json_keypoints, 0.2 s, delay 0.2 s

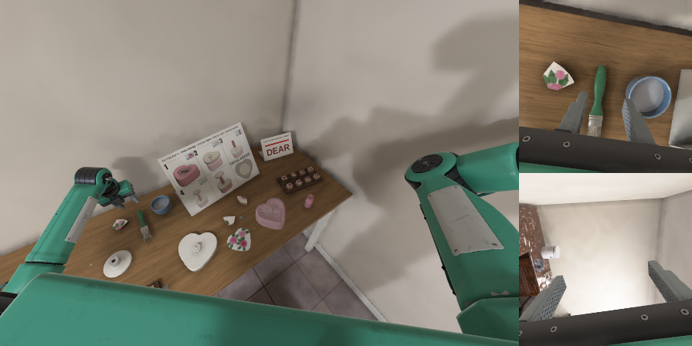R 126 -644 764, -73 -69 2, 10 -7 99, 110. L 488 608 122, 17 8 -98, 63 -77 5, 46. Base. Camera 133 10 779, 67 8 -74, 12 -99 0
{"right": {"points": [213.4, -561.4, 761.3, 119.6, -639.2, 699.7, 133.1, -648.9, 828.6]}, "left": {"points": [467.7, 597.9, 239.7, 509.3, 582.2, 123.4, 467.1, 633.4, 120.3]}, "base": [0.0, 0.0, 0.000]}

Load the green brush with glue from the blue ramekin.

{"right": {"points": [223.4, -548.9, 769.3, 122.0, -628.1, 724.0, 148.9, -628.7, 851.1]}, "left": {"points": [472.1, 602.8, 225.8, 510.7, 591.1, 108.0, 466.7, 640.9, 107.4]}, "base": [0.2, 0.0, 0.000]}
